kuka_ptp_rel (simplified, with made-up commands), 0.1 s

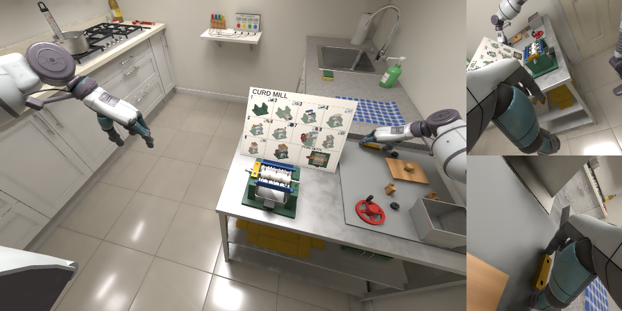R joints 61 43 -44 41 100 -66 -109, 830 -541 911, 40 -9 -91, 20 98 0, 53, tips 21 8 153, 21 108 155, 8 54 93. L joints 60 84 -54 114 118 -71 -61, 472 385 1133, 1 0 -100, -9 100 0, 50, tips 21 -9 153, 21 -106 155, 9 -54 92. Torso joints 569. Base. Camera 104 13 1546, 66 11 -75, 16 -99 0

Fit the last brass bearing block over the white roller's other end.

R: GRIP(49.7)
R: SET_thumb({thumb_x 0.7, thumb_y 3.2, thumb_z 0.0})
R: SET_index({index_x -0.4, index_y -2.0, index_z 0.0})
L: GRIP(50.4)
